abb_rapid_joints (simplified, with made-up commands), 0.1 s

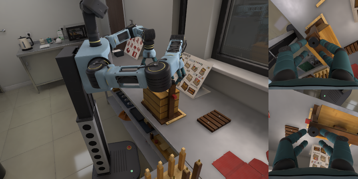R joints 97 36 -85 97 97 -98 -64, 475 -120 303, 0 0 -100, -59 81 0, 33, tips 18 -24 131, 19 24 131, -19 24 131, -19 -24 131. L joints 100 38 -87 119 -78 95 65, 370 85 302, 0 0 -100, 96 -29 -1, 32, tips 19 24 131, 19 -24 131, -19 -24 131, -19 24 131. Torso joints 782. Base. Camera 183 -857 753, 6 84 -54, 99 -12 -9
T_ROB_R: MoveAbsJ [96.8,35.8,-85.4,97.5,96.6,-97.7,-63.9], v10, fine, tool0;
T_ROB_R: g_MoveTo 32.7;
T_ROB_R: Set_thumb [18.5,-24.5,131.3];
T_ROB_R: Set_index [18.6,24.5,130.7];
T_ROB_R: Set_middle [-18.6,23.8,130.9];
T_ROB_R: Set_ring [-18.6,-23.9,130.9];
T_ROB_L: MoveAbsJ [100.3,37.6,-86.5,119.4,-78.0,94.6,65.4], v10, fine, tool0;
T_ROB_L: g_MoveTo 32.1;
T_ROB_L: Set_thumb [18.8,24.0,131.2];
T_ROB_L: Set_index [18.6,-24.4,131.3];
T_ROB_L: Set_middle [-18.6,-23.7,131.3];
T_ROB_L: Set_ring [-18.6,23.9,130.8];
Set_torso [782.4];
Set_base [0.0,0.0,0.0];

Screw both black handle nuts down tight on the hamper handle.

T_ROB_R: MoveAbsJ [96.0,35.5,-84.4,99.7,96.4,-98.2,-102.8], v100, fine, tool0;
T_ROB_R: Set_thumb [18.5,-25.0,131.3];
T_ROB_R: Set_index [18.6,24.5,130.6];
T_ROB_R: Set_middle [-18.6,23.0,131.4];
T_ROB_L: MoveAbsJ [102.5,37.3,-89.1,116.9,-77.5,93.2,104.4], v150, fine, tool0;
T_ROB_L: g_MoveTo 32.0;
T_ROB_L: Set_thumb [18.8,24.5,130.8];
T_ROB_L: Set_index [18.6,-24.3,131.4];
T_ROB_L: Set_middle [-18.6,-23.9,131.3];
T_ROB_L: Set_ring [-18.6,23.4,131.0];
Set_base [0.0,-0.1,0.0];
